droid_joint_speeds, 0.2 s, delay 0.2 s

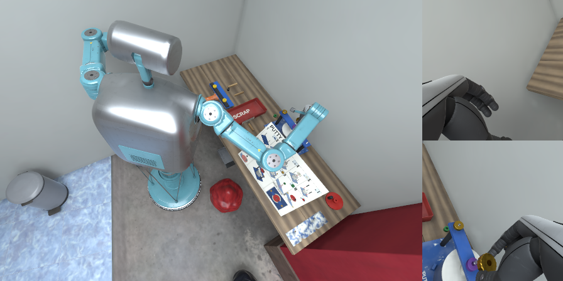R joints -46 59 74 93 75 -75 -7, 268 -683 276, 0 1 -100, 94 -35 0, 13, tips 15 27 124, 15 65 125, 7 45 63. L joints 88 36 -86 129 50 -105 103, 423 132 277, 3 1 -100, -96 -29 -3, 46, tips 16 -16 125, 22 -77 125, 4 -77 125. Torso joints 421. Base. Camera -416 -295 1107, 46 4 -88, 23 -97 8

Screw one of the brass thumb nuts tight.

[0.20, 0.09, -0.30, -0.82, 0.08, 0.34, -0.47, 1.00, 0.000, 0.000, 0.000, 0.000, 0.000, 0.000, 0.000, 0.000, 0.000, 0.00, 0.00, 0.00, 0.00, 0.00, 0.00, 0.00, 0.52, 0.000, 0.000, 0.000, 0.000, 0.000, 0.000, 0.000, 0.000, 0.000, 0.000, 0.000, 0.000, 0.00]
